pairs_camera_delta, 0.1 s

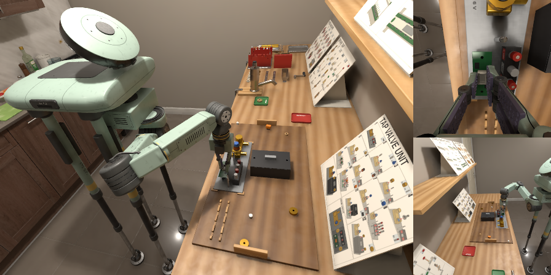R 72 112 927, 13 79 60, 95 7 -29, 15. Base. Camera 727, -12 -79 -60

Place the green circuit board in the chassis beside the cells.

position x=+0 y=+0 z=+0 grip=-5 | base forward=+0 left=+0 turn_left=+0.0
